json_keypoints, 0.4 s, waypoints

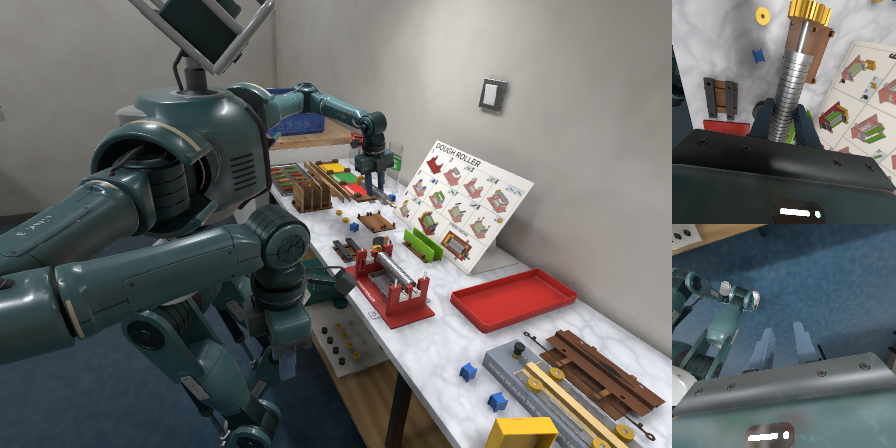R 269 -346 175, 1 1 -100, 50 -86 0, 27. L 399 350 159, 12 7 -99, 86 50 14, 29. Base. Camera 363 -700 597, -7 88 -48, 99 10 4
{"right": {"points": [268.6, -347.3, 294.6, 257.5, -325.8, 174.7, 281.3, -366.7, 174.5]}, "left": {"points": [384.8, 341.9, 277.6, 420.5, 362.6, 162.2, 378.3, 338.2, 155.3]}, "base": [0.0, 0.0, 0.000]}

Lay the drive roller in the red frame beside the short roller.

{"right": {"points": [268.2, -347.7, 294.4, 257.1, -326.0, 174.5, 280.9, -366.9, 174.3]}, "left": {"points": [369.5, 170.1, 269.5, 421.6, 199.5, 165.0, 405.8, 190.4, 156.4]}, "base": [0.0, -0.1, 0.000]}
